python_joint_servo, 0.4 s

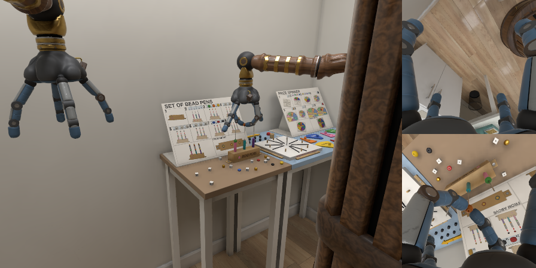R joints 42 26 -78 91 26 -96 18, 600 -105 960, 0 0 -100, 94 35 0, 12, tips 0 -16 163, 140 0 163, 0 15 163, -134 0 166. L joints 107 61 -106 114 57 -89 117, 419 572 1090, 0 0 -100, 26 -97 0, 195, tips 0 110 179, 110 0 179, 0 -110 179, -110 0 179. Torso joints 658. Base. Camera -261 470 1225, 89 -37 -28, -39 -92 -2
right.servo_j([0.730, 0.456, -1.363, 1.586, 0.448, -1.675, 0.308])
right.gripper.move(0.012)
right.move_thumb(0.000, -0.016, 0.163)
right.move_index(0.140, 0.000, 0.163)
right.move_middle(0.000, 0.015, 0.163)
right.move_ring(-0.134, 0.000, 0.166)
left.servo_j([1.866, 1.064, -1.856, 1.993, 0.994, -1.546, 2.045])
left.gripper.move(0.195)
left.move_thumb(0.000, 0.110, 0.179)
left.move_index(0.110, 0.000, 0.179)
left.move_middle(0.000, -0.110, 0.179)
left.move_ring(-0.110, 0.000, 0.179)
torso.move(0.658)
base.move(0.000, 0.000, 0.000)

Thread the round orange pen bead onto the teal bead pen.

right.servo_j([0.732, 0.450, -1.366, 1.572, 0.442, -1.658, 0.301])
right.gripper.move(0.000)
right.move_thumb(0.000, -0.014, 0.162)
right.move_index(0.141, 0.000, 0.163)
right.move_middle(0.000, 0.013, 0.162)
right.move_ring(-0.135, 0.000, 0.166)
